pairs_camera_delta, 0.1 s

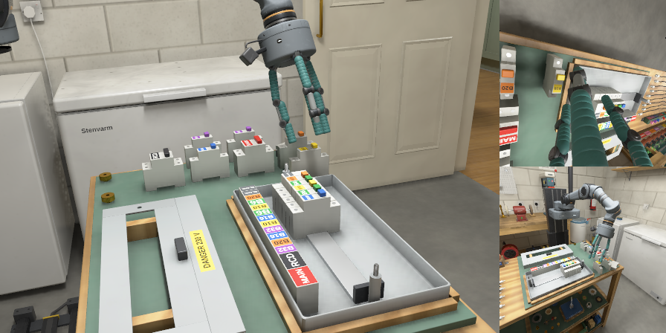R 116 -69 901, 28 96 1, 90 -26 -35, 66. Base. Camera 428, -5 -92 -40

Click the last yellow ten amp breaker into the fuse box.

position x=+0 y=+1 z=-2 rotation rx=+0.1 ry=+0.0 rz=+0.0 | base forward=-1 left=+31 turn_left=+0.0
